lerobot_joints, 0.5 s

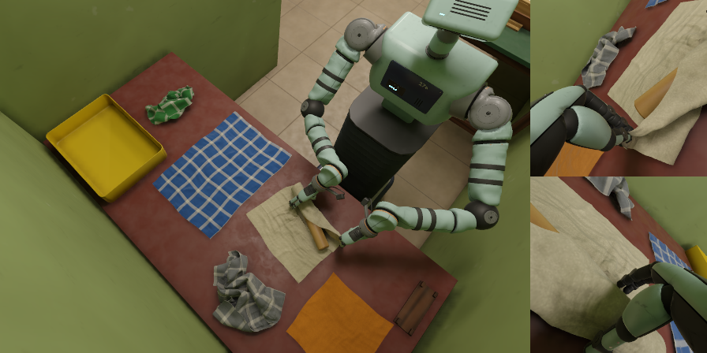R joints 45 10 -46 83 36 -114 116, 524 -40 30, 0 0 -100, 91 -43 0, 78, tips 13 -6 105, 18 85 105, 4 84 105. L joints 51 47 -51 97 60 -72 61, 558 163 88, 1 0 -100, -96 28 -1, 0, tips 12 -37 104, 18 -40 105, 3 -36 104. Torso joints 265. Base. Camera 927 111 1178, -30 -27 -91, -68 73 1
{"right_j1.pos": 45.3, "right_j2.pos": 10.3, "right_j3.pos": -46.0, "right_j4.pos": 82.6, "right_j5.pos": 36.3, "right_j6.pos": -113.9, "right_j7.pos": 115.5, "right_grip.pos": 96, "right_thumb_x.pos": 12.9, "right_thumb_y.pos": -6.0, "right_thumb_z.pos": 104.7, "right_index_x.pos": 17.8, "right_index_y.pos": 84.5, "right_index_z.pos": 105.1, "right_middle_x.pos": 3.8, "right_middle_y.pos": 84.3, "right_middle_z.pos": 105.2, "left_j1.pos": 50.8, "left_j2.pos": 47.2, "left_j3.pos": -50.7, "left_j4.pos": 96.8, "left_j5.pos": 59.9, "left_j6.pos": -72.0, "left_j7.pos": 61.0, "left_grip.pos": 0, "left_thumb_x.pos": 11.5, "left_thumb_y.pos": -37.1, "left_thumb_z.pos": 103.9, "left_index_x.pos": 17.9, "left_index_y.pos": -39.7, "left_index_z.pos": 104.7, "left_middle_x.pos": 3.3, "left_middle_y.pos": -36.3, "left_middle_z.pos": 104.4, "t1.pos": 265.5, "forward.pos": 0.0, "left.pos": 0.0, "turn_left.pos": 0.0}

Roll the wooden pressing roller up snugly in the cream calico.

{"right_j1.pos": 45.3, "right_j2.pos": 10.3, "right_j3.pos": -46.0, "right_j4.pos": 82.5, "right_j5.pos": 36.3, "right_j6.pos": -113.9, "right_j7.pos": 115.5, "right_grip.pos": 96, "right_thumb_x.pos": 13.1, "right_thumb_y.pos": -5.3, "right_thumb_z.pos": 105.1, "right_index_x.pos": 17.8, "right_index_y.pos": 84.6, "right_index_z.pos": 105.0, "right_middle_x.pos": 3.8, "right_middle_y.pos": 84.8, "right_middle_z.pos": 105.6, "left_j1.pos": 50.4, "left_j2.pos": 48.9, "left_j3.pos": -50.0, "left_j4.pos": 104.4, "left_j5.pos": 60.5, "left_j6.pos": -80.8, "left_j7.pos": 71.8, "left_grip.pos": 0, "left_thumb_x.pos": 18.0, "left_thumb_y.pos": -70.9, "left_thumb_z.pos": 82.5, "left_index_x.pos": 14.4, "left_index_y.pos": -16.6, "left_index_z.pos": 90.4, "left_middle_x.pos": 5.4, "left_middle_y.pos": -25.5, "left_middle_z.pos": 97.3, "t1.pos": 265.5, "forward.pos": 0.1, "left.pos": 0.0, "turn_left.pos": 0.0}
